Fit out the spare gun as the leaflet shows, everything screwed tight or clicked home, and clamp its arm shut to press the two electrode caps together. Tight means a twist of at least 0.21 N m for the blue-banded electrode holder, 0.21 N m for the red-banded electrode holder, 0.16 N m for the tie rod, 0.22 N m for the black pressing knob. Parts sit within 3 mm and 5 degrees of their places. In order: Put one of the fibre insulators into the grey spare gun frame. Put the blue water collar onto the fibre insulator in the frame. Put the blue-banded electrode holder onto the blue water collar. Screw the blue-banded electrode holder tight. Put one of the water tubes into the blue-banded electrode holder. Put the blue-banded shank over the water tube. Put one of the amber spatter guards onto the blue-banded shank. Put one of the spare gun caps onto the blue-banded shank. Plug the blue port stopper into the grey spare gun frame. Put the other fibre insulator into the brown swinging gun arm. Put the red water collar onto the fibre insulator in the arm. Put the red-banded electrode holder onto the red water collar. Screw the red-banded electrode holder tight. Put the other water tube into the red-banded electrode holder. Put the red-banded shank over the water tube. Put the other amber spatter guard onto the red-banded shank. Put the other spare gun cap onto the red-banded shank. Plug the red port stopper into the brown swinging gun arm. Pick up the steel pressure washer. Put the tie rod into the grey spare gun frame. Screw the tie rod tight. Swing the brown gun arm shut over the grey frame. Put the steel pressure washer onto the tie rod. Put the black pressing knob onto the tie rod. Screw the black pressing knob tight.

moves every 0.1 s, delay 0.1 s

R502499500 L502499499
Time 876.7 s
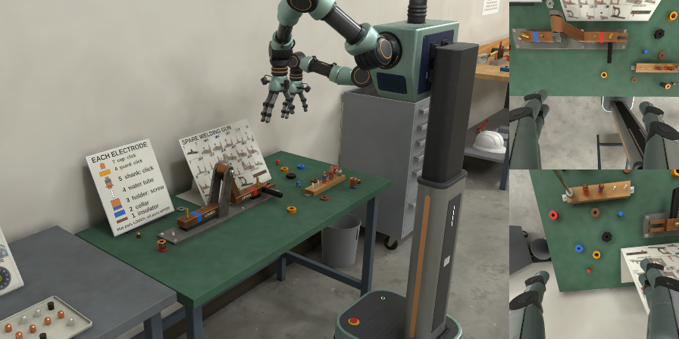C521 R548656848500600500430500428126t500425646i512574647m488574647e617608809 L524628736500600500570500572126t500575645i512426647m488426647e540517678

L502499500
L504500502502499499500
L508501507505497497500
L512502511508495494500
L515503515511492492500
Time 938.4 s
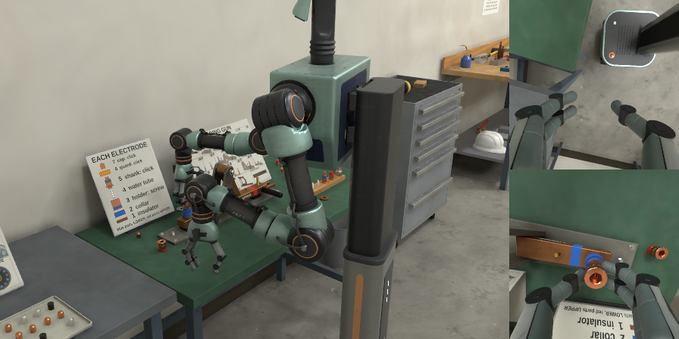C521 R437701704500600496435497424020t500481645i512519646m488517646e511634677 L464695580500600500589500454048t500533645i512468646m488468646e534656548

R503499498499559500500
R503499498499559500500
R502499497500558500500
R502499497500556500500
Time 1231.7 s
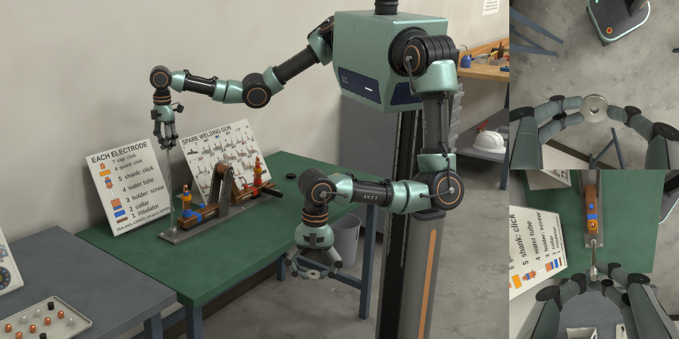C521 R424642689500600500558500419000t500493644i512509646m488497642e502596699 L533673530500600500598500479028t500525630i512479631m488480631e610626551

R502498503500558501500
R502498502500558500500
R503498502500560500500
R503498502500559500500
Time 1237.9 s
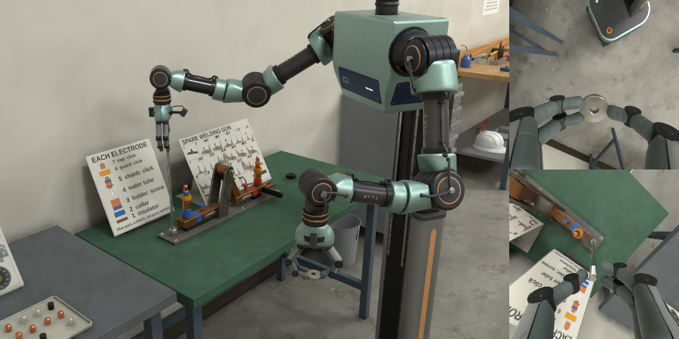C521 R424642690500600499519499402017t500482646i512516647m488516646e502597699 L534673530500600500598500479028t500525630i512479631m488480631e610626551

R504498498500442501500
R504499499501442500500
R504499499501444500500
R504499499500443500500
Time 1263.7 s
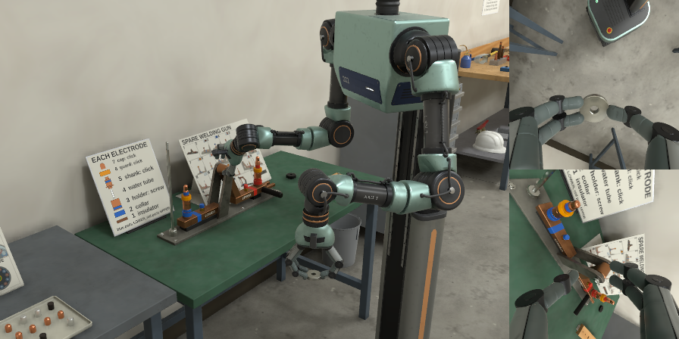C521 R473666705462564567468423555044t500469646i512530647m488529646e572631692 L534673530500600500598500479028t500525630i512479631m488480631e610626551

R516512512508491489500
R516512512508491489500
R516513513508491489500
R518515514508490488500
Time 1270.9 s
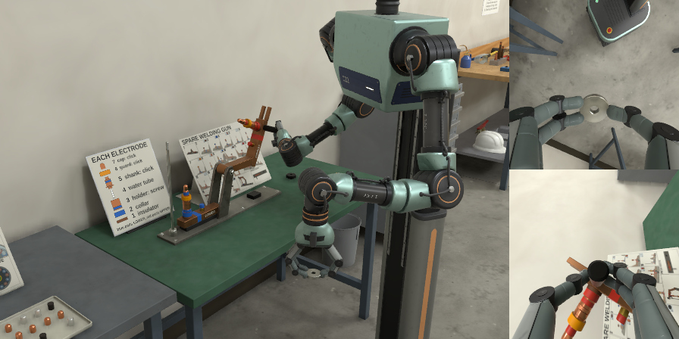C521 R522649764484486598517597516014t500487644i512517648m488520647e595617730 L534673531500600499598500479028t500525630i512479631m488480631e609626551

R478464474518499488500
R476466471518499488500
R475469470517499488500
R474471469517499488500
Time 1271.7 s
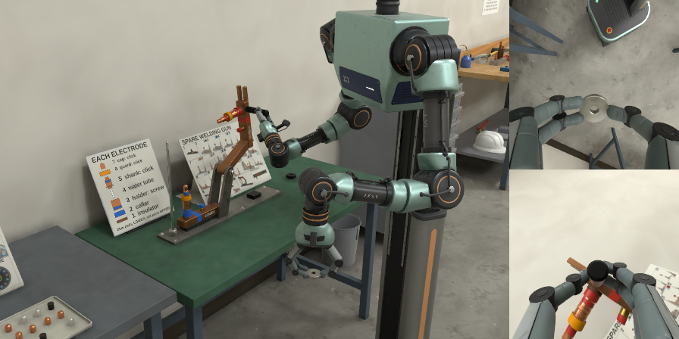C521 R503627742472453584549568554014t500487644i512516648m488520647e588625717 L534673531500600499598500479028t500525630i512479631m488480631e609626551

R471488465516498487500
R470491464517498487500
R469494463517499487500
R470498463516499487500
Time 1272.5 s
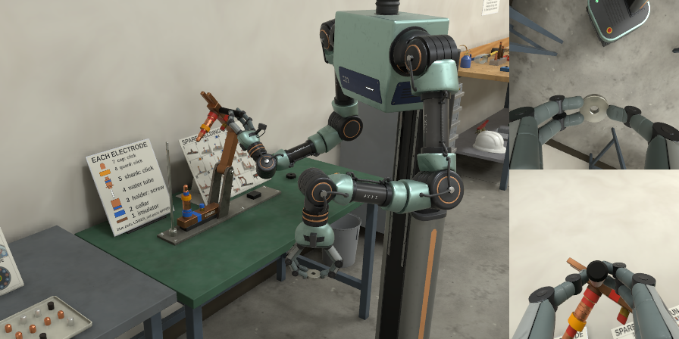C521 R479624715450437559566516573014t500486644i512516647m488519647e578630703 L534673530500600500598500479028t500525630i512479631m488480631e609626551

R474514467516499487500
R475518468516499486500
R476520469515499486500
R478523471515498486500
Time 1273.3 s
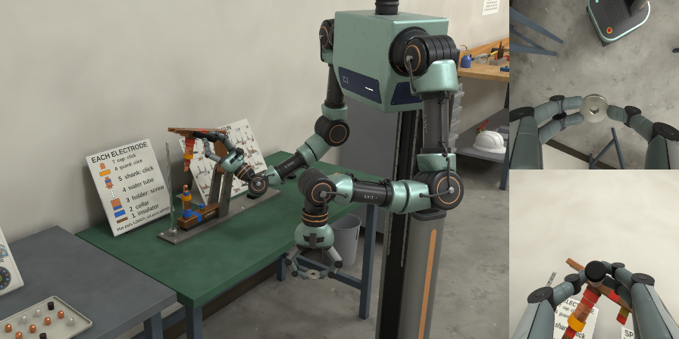C521 R459641692426441532561460568014t500485644i512514647m488517647e565631694 L533673530500600500598500479028t500525630i512479631m488480631e610626551

R493515488507499493500
R495511491506499495500
R498508494504499496500
R499505495503499497500
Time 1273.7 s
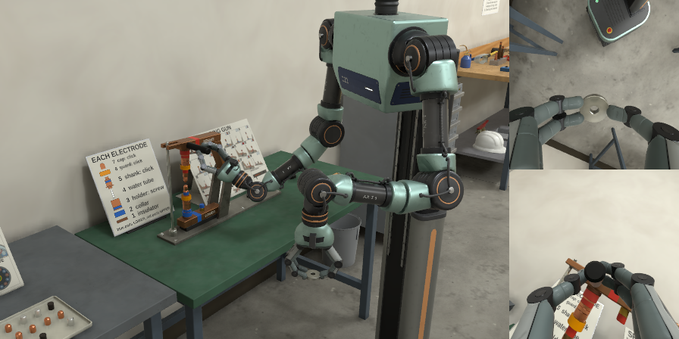C521 R455648688420445525556447563014t500484644i512513647m488517647e562631692 L533673530500600500598500479028t500525630i512479631m488480631e610626551

R500503496502499498500
R501501498
hold
R502499499500500500500
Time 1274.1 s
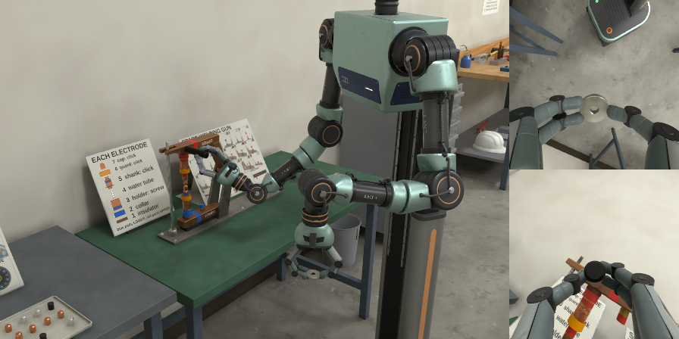C521 R454650687419447524555444562014t500484644i512513647m488517647e561631692 L534673530500600500598500479028t500525630i512479631m488480631e610626551

hold
hold
R503503498t500520490i500483492m500482492 L485492504
Rt500506498i500495498m500494498 L468486508
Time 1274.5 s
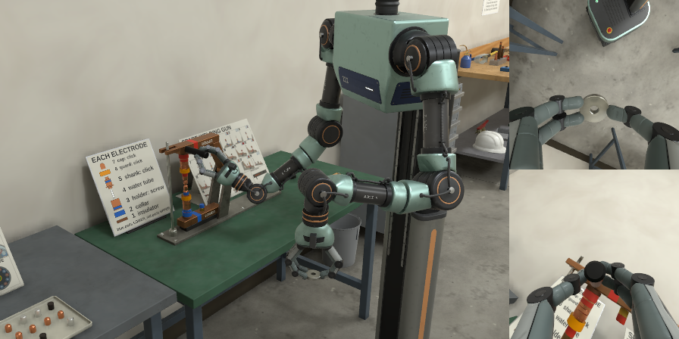C521 R454650687419447524555444562014t500484644i512513647m488517647e560631692 L533673530500600500598500479028t500525630i512479631m488480631e607626552

Rt500499500i500501500m500501500 L456482512
Rt500497500i500501500m500502500 L453481513
Rt500496500i500502499m500502500 L451479513
Rt500495500i500503499m500503499 L452479512500499500500
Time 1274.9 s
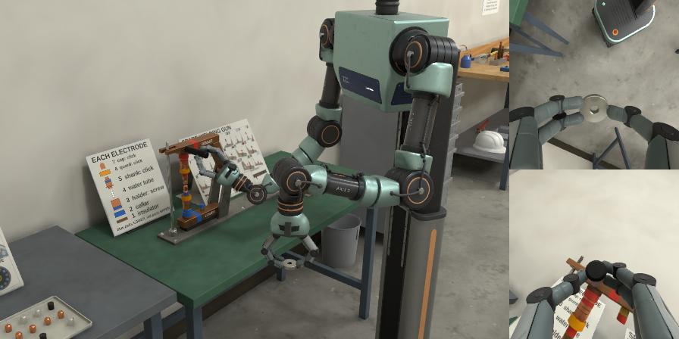C521 R454650686419446524555444562020t500482644i512517648m488521647e560631692 L514666535500600500598500479028t500525630i512479631m488480631e585626561

R503501500t500489501i500513498m500510499 L460482511
R504502500i500514498m500510499 L471487508
R513507498i500513498m500507500 L485492505
R523512496i500504500m500502500
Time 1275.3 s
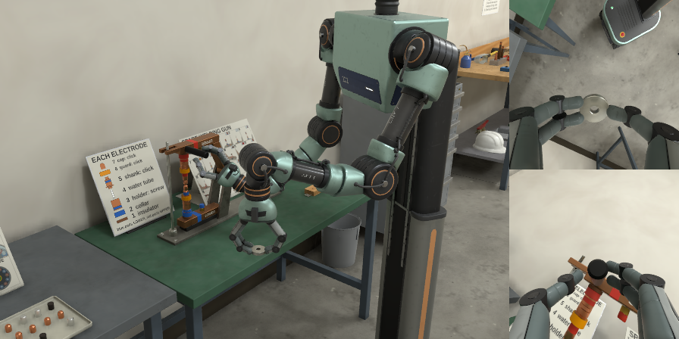C521 R455651686419447524555444562039t500472645i512529646m488529646e561631691 L498659539501600500598499480028t500525630i512479631m488480631e571621565

R530514500497502502500t500498500i500499501m500499500
R531512507492505503500i500497501
R523505523486510505500
R515498537480514507500
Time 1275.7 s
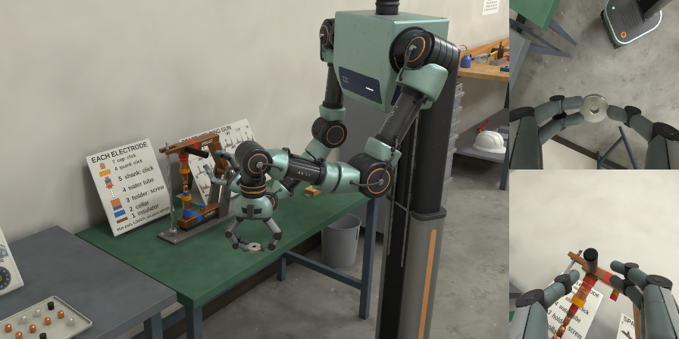C521 R467657688422447532559450563043t500470645i512530647m488529646e565631689 L498659539500600500598500480028t500525630i512479631m488480631e571621565

R509493543477515509500
R508492545476515510500
R508493542476515509500
R510496538476514509500
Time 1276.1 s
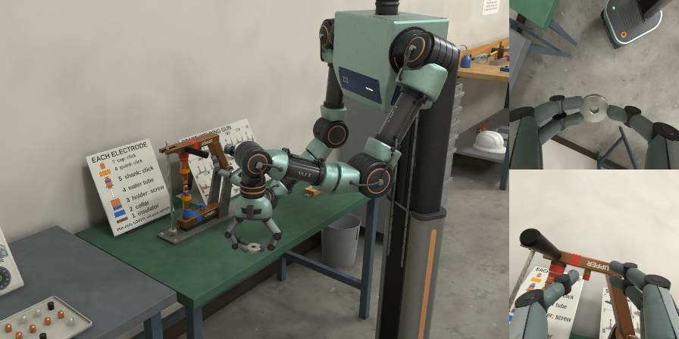C521 R471655706438453563577479561042t500470645i512529647m488529646e566631690 L498659539500600500598500480028t500525630i512479631m488480631e571621565

R511500535476514510500
R512503531476514509500
R512506526476513508500
R513508523476513508500
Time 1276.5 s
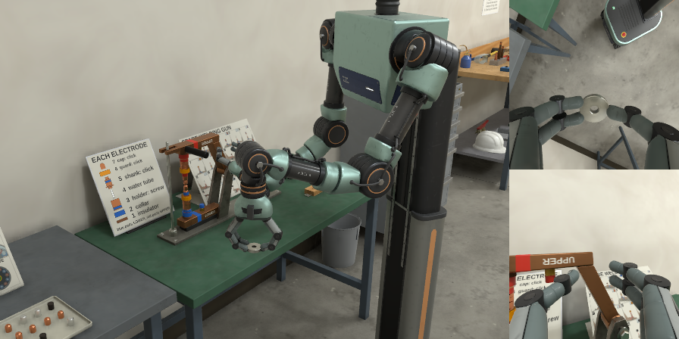C521 R476656721458473587588509546042t500470645i512529647m488529646e566631693 L498659539500600500598500480028t500525630i512479631m488480631e571621565

R512510517477512508500
R511511513478511508500
R511512509478511507500
R511513505478510507500
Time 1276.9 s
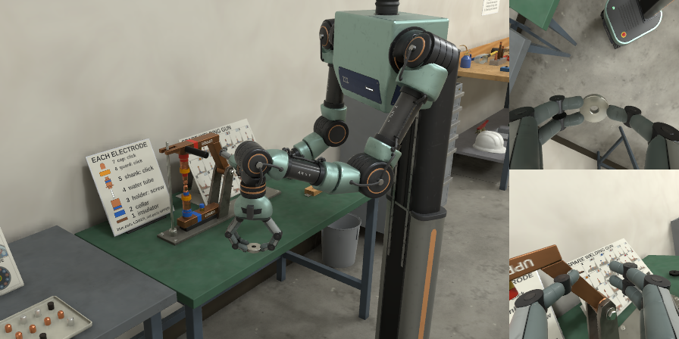C521 R482662728475500597592532523042t500470645i512529647m488529646e566631695 L498659539500600500598500480028t500525630i512479631m488480631e571621565

R510513501478509507500
R509512498479509506500
R508512495479508505500
R507512491479508505500
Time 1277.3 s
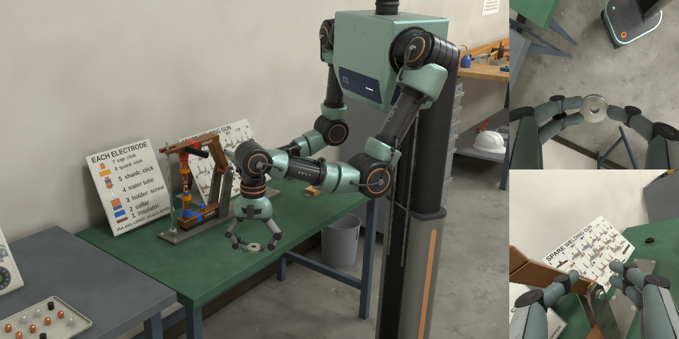C521 R486668728487529595590544499042t500470645i512529647m488529646e567631697 L498659539500600500598500480028t500525630i512479631m488480631e571621565

R507511488479507504500
R506510485478507504500
R506509482479506503500
R506507478478506503500
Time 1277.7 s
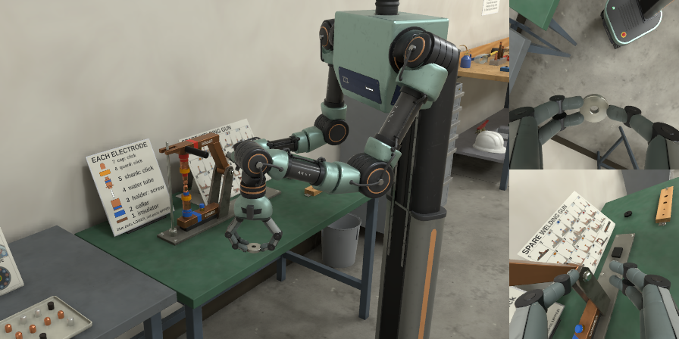C521 R488674722493556583586546476042t500470645i512529647m488529646e567631699 L498659539500600500598500480028t500525630i512479631m488480631e571621565

R506505474477505503500
R506502471477504502500
R506500468477503501500
R507498466476503501500
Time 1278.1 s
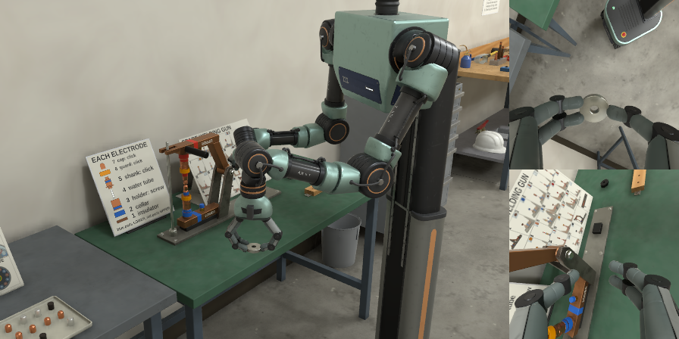C521 R490677710496580560582537457042t500470645i512529647m488529646e568631701 L498659539500600500598500480028t500525630i512479631m488480631e571621565

R509494462475502500500
R511489459474501499500
R512484456474500498500
R513482456475499497500
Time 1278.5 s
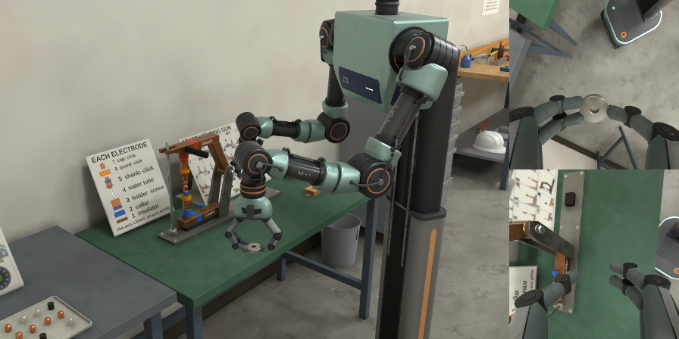C521 R494674692497596528581519444042t500470645i512529647m488529646e569630704 L498659539500600500598500480028t500525630i512479631m488480631e571621565

R512484463479499497500
R510487471483499498500
R505493485491500499500
hold
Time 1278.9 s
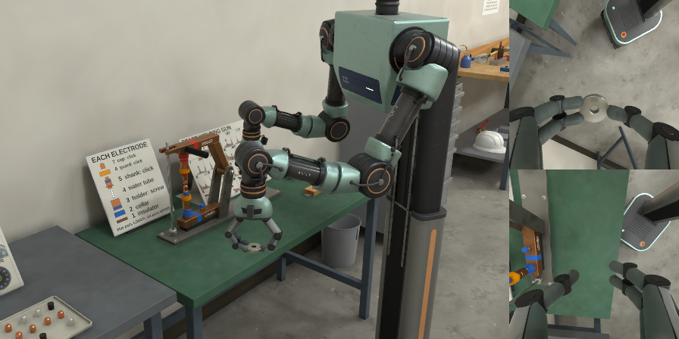C521 R498668677499600501582501443042t500470645i512529647m488529646e569630706 L498659539500600500598500480028t500525630i512479631m488480631e571621565

hold
hold
hold
hold
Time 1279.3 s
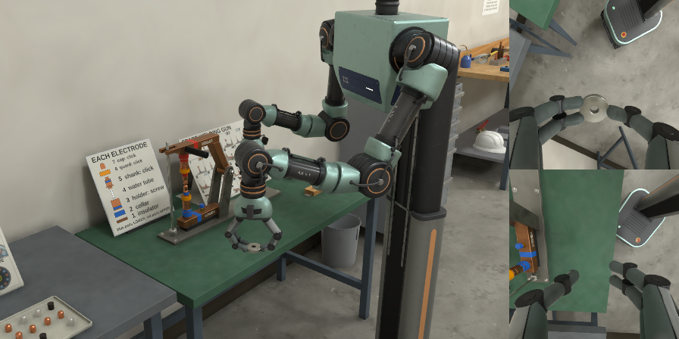C521 R498668677500600500582500442042t500470645i512529647m488529646e569630706 L498659539500600500598500480028t500525630i512479631m488480631e571621565

L502499500
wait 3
B500497497
B501489487
B502478472
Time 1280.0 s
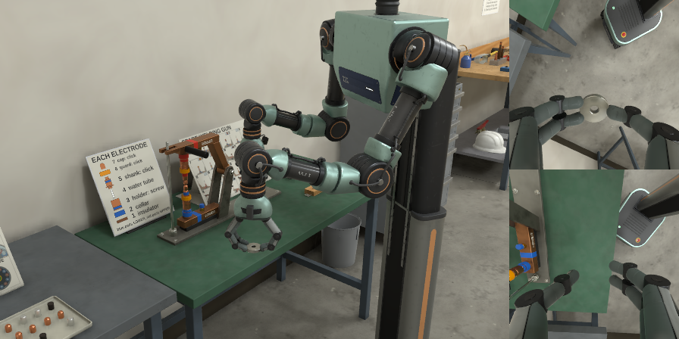C521 R498668679500600501581501441042t500470645i512529647m488529646e569630708 L497659541500600500598500479028t500525630i512479631m488480631e569621567

B502466457
B502455445
B502447437
B501441428
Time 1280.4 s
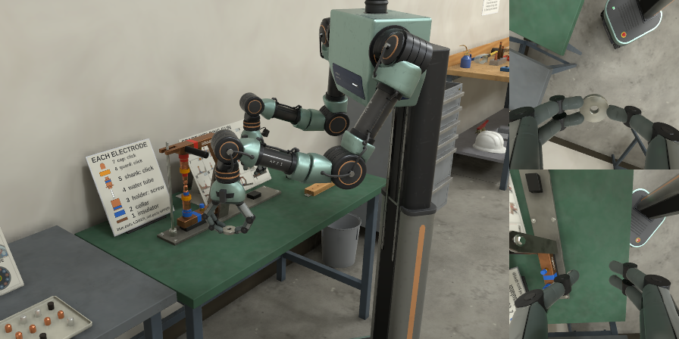C521 R498668712500600501571501430042t500470645i512529647m488529646e574630730 L476659576500600500593500464028t500525630i512479631m488480631e552621590

B501440426
B501439424
B501444430
R502498498500500500500 B500448434
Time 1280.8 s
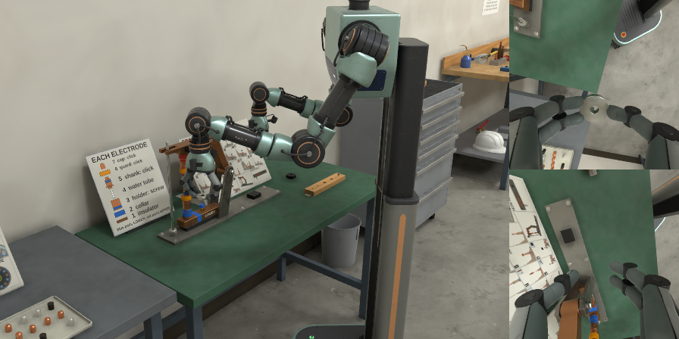C521 R508668758500600500554500416042t500470645i512529647m488529646e586630758 L457659630500600500583500445028t500525630i512479631m488480631e535621626

B501456445
B502465457
B502476469
B501488485
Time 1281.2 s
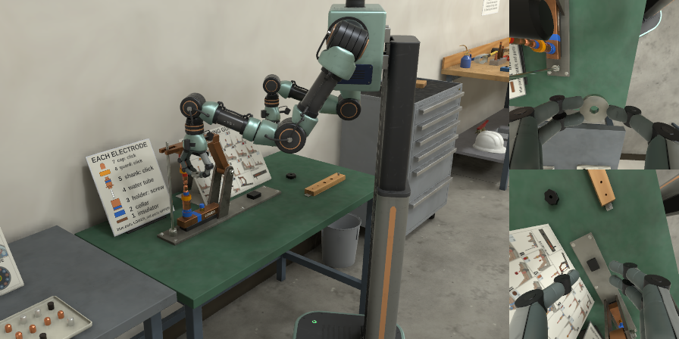C521 R520668785500600500542500409042t500470645i512529647m488529646e596630774 L452659666500600499575499434028t500525630i512479631m488480631e528621650

hold
hold
hold
hold
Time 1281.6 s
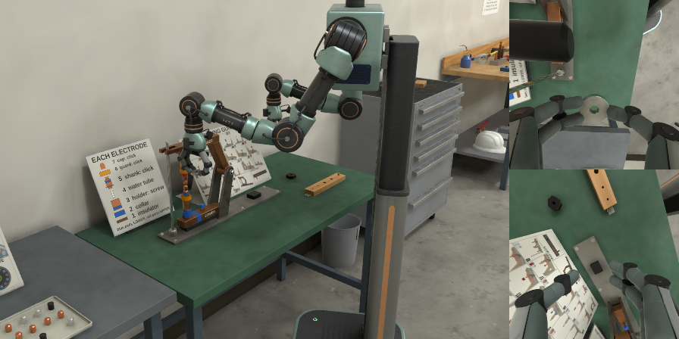C521 R520668784500600500542500409042t500470645i512529647m488529646e597630775 L452659665500600500575500434028t500525630i512479631m488480631e527621651

hold
hold
hold
R501499498
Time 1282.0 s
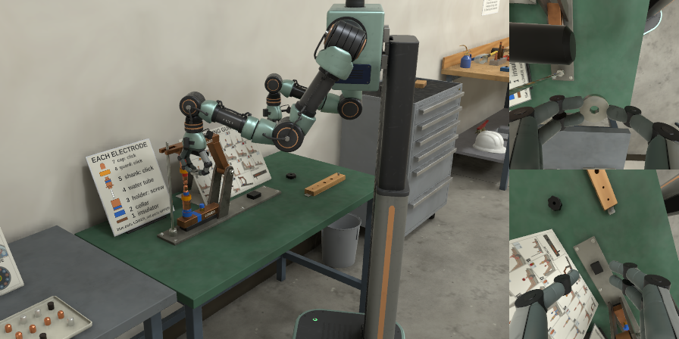C521 R520668786500600500542500409042t500470645i512529647m488529646e597630775 L452659666500600500575500433028t500525630i512479631m488480631e527621651

hold
hold
L491492489
L479484477
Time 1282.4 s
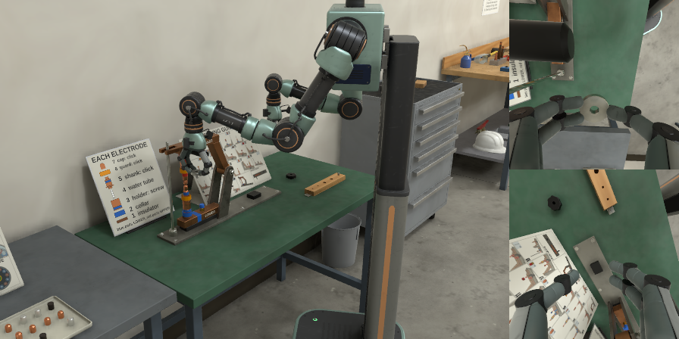C521 R520668785500600500542500409042t500470645i512529647m488529646e597630775 L450658664500600500575500433028t500525630i512479631m488480631e526620650

L471478468
L468477467
L468474480
L468471496500499501500
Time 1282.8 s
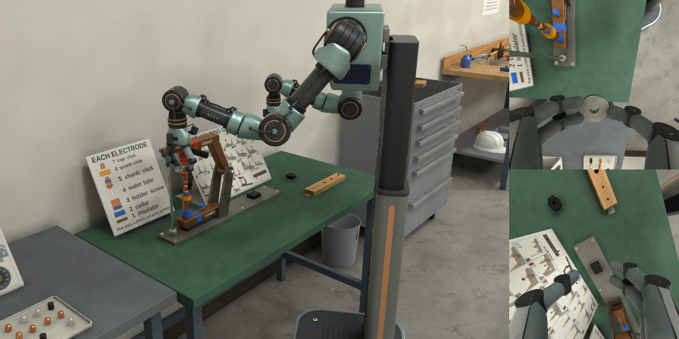C521 R520668785500600500542500409042t500470645i512529647m488529646e597630775 L437649653500600500575500434028t500525630i512479631m488480631e513611643

L478474522
L488479542
L493482552
L494483552
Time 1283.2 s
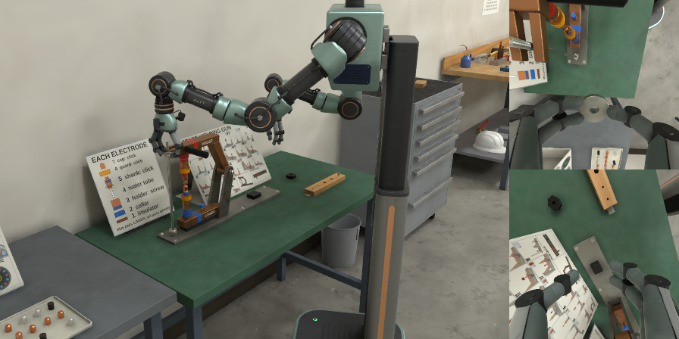C521 R520668785500600500542500409042t500470645i512529647m488529646e597630775 L429640667500600500575500434028t500525630i512479631m488480631e505603654

L494484550
L494486547
L495494537
L497501525
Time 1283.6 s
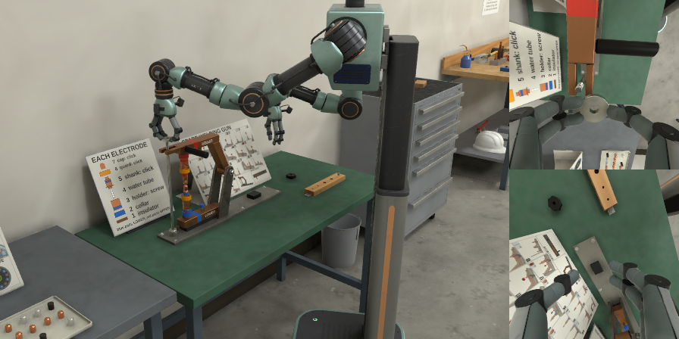C521 R520668785500600500542500409042t500470645i512529647m488529646e597630775 L426635687500600500575500434028t500525630i512479631m488480631e502595667

L500503511
hold
hold
hold
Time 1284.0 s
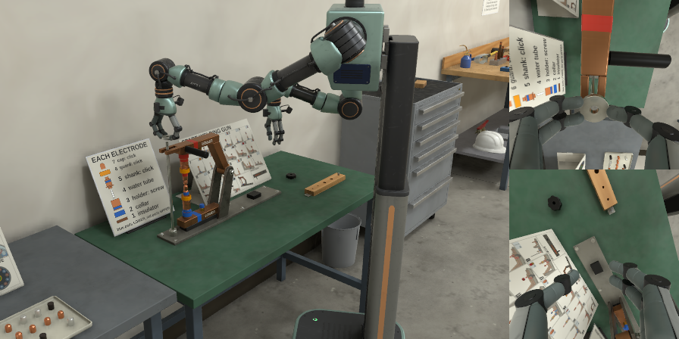C521 R520668785500600500542500409042t500470645i512529647m488529646e597630775 L426636690500600500575500434028t500525630i512479631m488480631e502594669

hold
hold
L500504500
L498508500
L499508500
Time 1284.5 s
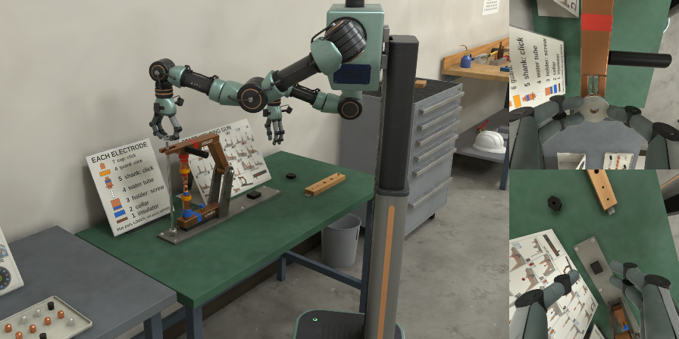C521 R520668785500600500542500409042t500470645i512529647m488529646e597630775 L426638690500600500575500434028t500525630i512479631m488480631e501593669

L500507499
L501504499500499500500
hold
hold
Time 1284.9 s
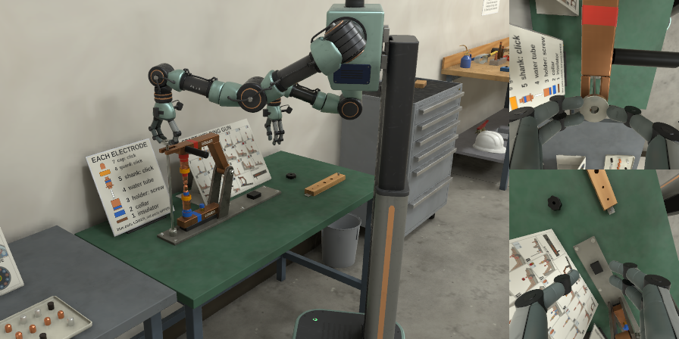C521 R520668785500600500542500409042t500470645i512529647m488529646e597630775 L425641690500600500576500435028t500524630i512479631m488480631e501593669

L502505499
L502512499
L502513499
L501508500
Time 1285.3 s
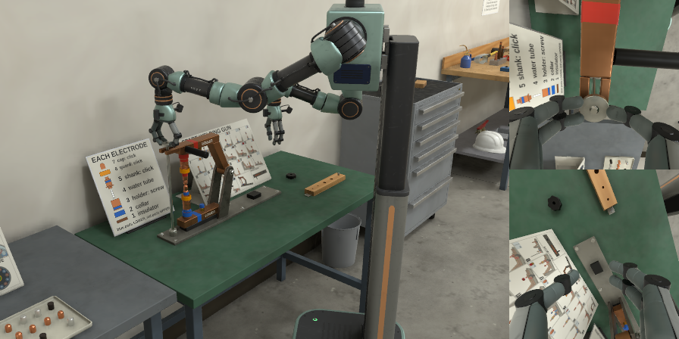C521 R520668785500600500542500409042t500470645i512529647m488529646e597630775 L425644690500600500576500435028t500524630i512479631m488480631e502594668

L501503500
hold
hold
R506511512500499500500t500491500i500509500m500509500 L501500499t500492497i500507498m500507497
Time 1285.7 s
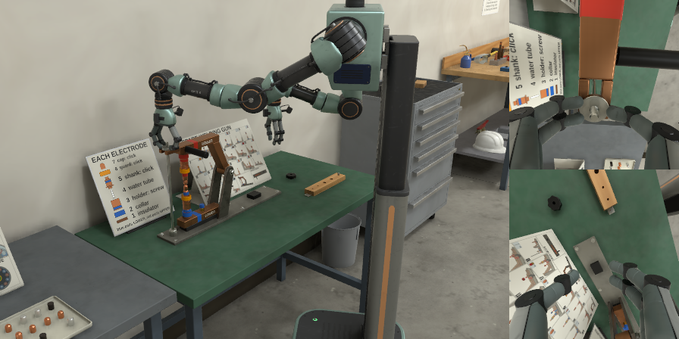C521 R520668785500600500542500409042t500470645i512529647m488529646e597630775 L425646690500600500576500435028t500524629i512479631m488480631e502594669

R511523524500498500500t500490500i500510500m500510500 Lt500499500i500501500m500501500
R516531533500497500500 L502500500499500500500t500502500i500499500m500499500
R517533536500496500500 Lt500503500i500497500m500497500
R516534537500496501500 Lt500504500i500496500m500496500
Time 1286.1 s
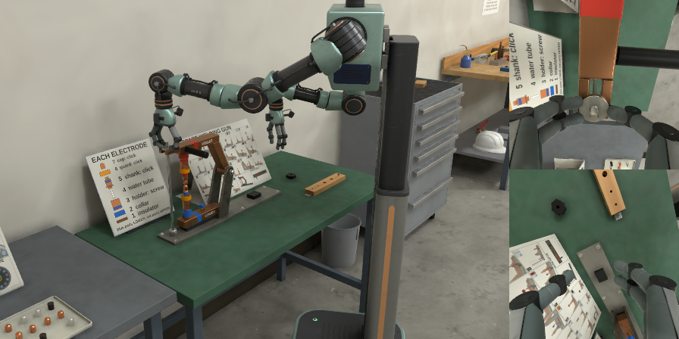C521 R525678795501600500545500411060t500461645i512538647m488538646e605625790 L425646690500600499576499435031t500526630i512478631m488479631e502594669

R516535537500496501500 Lt500507500i500491500m500490500
R517534536500497500500 Lt500509501i500489500m500487500
R518534537500497500500 L501498498t500505500i500489500m500487499
R517534536500496501500 L501488499i500495500m500492500
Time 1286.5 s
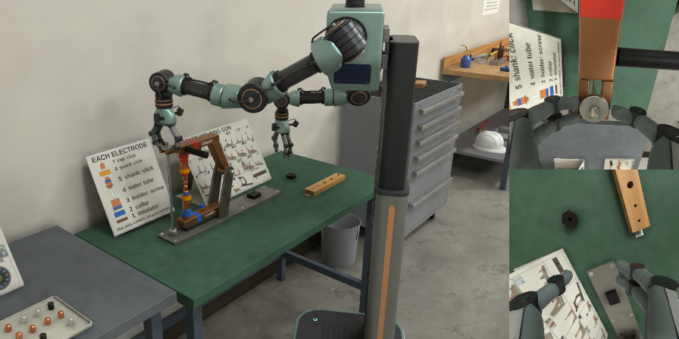C521 R532694811501600500549499413062t500460645i512539646m488539646e609619801 L425646690500600499576499435047t500533630i512469630m488470631e502594669

R517535537500496501500 L501476499t500499499i500499500m500499500
R517535537501496501500 L501467499i500502500m500503500
R516533534501497500500 L501465499
R513530526501498500500 L501469499m500502500
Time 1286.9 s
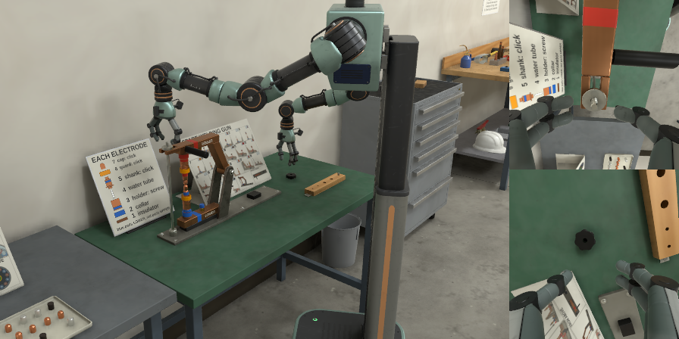C521 R539709827500600500554500416062t500460645i512539646m488539646e607617805 L425636690500600499576499435050t500534629i512467630m488466630e500592669

R507523514 L501478498
R504513505500499501500 L501488498
hold
hold
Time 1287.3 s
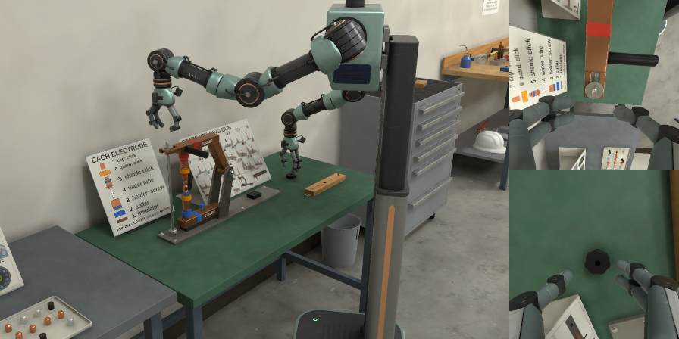C521 R541718833500600499556500417062t500460645i512539646m488539646e604618804 L425628690500600499576499435049t500533629i512468630m488468630e499590670

hold
hold
hold
R503507498
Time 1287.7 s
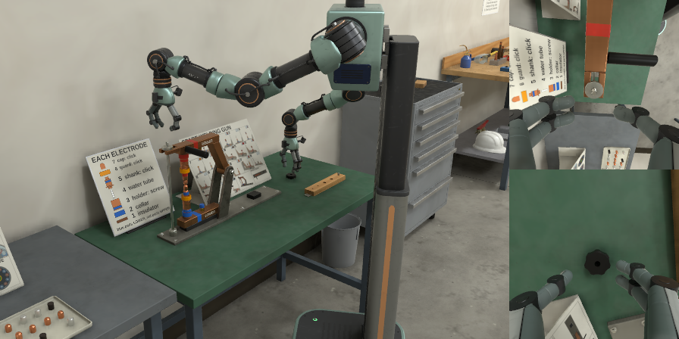C521 R542718833500600500556500417062t500460645i512539646m488539646e604618804 L425628690500600499576499435049t500533629i512468630m488468630e499590670

R505514497501501499500
R504517497
R502515499
R501513499
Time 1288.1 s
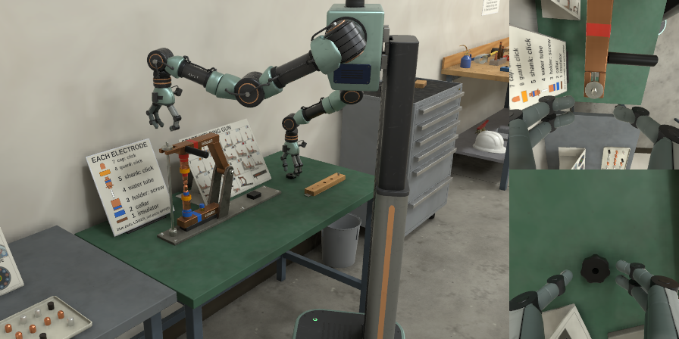C521 R543725833501600500555500417062t500460645i512539646m488539646e601621801 L425628690500600499576499435049t500533629i512468630m488468630e499590670

R500509499
hold
R501500499
hold
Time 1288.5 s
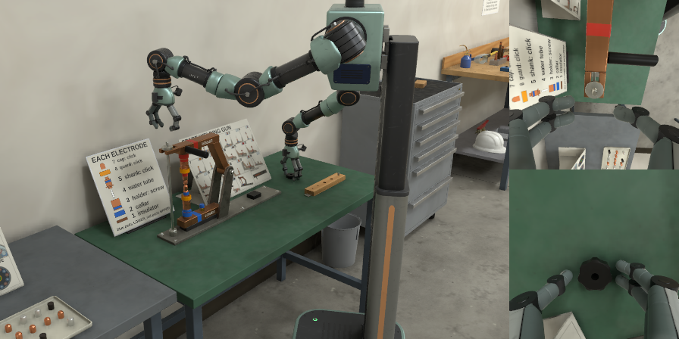C521 R543727832501600500555500417062t500460645i512539646m488539646e599622800 L425628690500600499576499435049t500533629i512468630m488468630e499590670

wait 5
R501498499
hold
hold
hold
Rt500505500i500495500m500495500
hold
Rt500505500i500495500m500495500
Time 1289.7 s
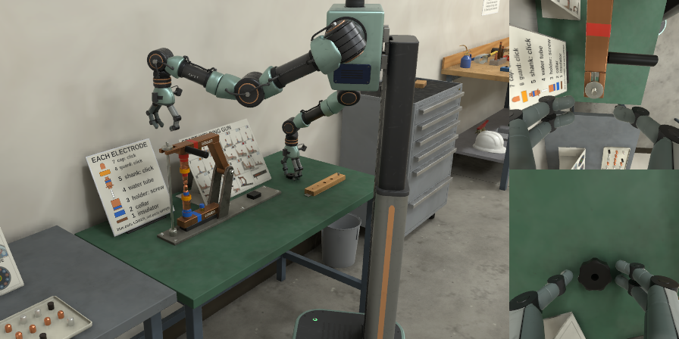C521 R543727833501600500555500417056t500463645i512536647m488536646e599622800 L425628690500600499576499435049t500533629i512468630m488468630e499590670

Rt500505500i500495500m500495500
Rt500505500i500495500m500495500
Rt500505500i500495500m500495500
Rt500505500i500495500m500495500
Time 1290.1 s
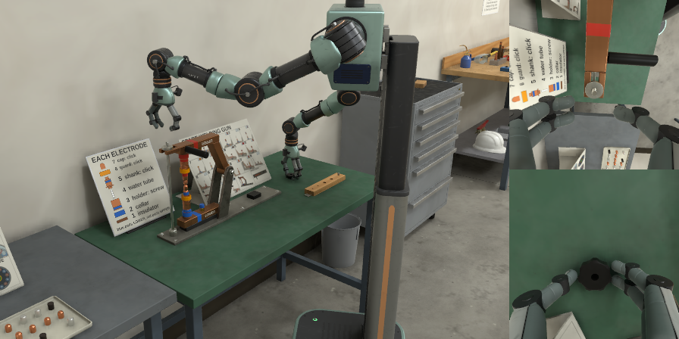C521 R543727833501600500555500417046t500468645i512531647m488531647e599622800 L425628690500600499576499435049t500533629i512468630m488468630e499590670

Rt500504500i500495500m500495500
Rt500504500i500495500m500495500
Rt500502500i500498500m500499500
Rt500506499i500496499m500496499
Rt500511497i500493498m500493498
R500495499i500492498m500492498
R500489499t500512497i500491498m500491498
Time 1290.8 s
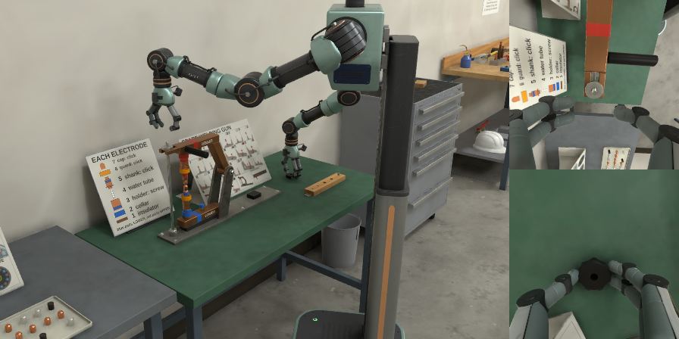C521 R543727832501600500555500417039t500471645i512528647m488528647e599622800 L425628690500600499576499435049t500533629i512468630m488468630e499590670

R498483497500499501500
R496480495
R488477490500498500500
R479474484500496500500
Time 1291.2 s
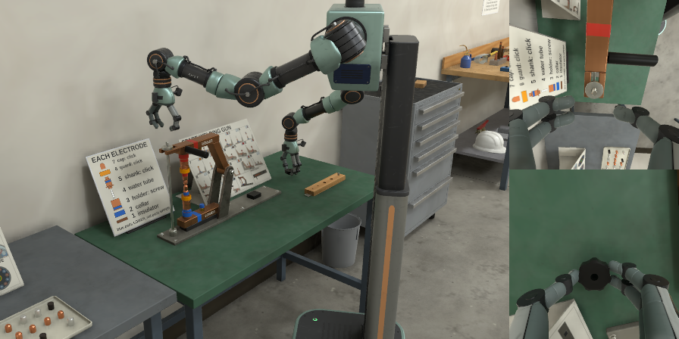C521 R540719831500600500557500418039t500472645i512528647m488528647e603620802 L425628690500600499576499435049t500533629i512468630m488468630e499590670

R472472478500494500500
R469471476500494500500
R468471476500494500500
R469472476499494500500
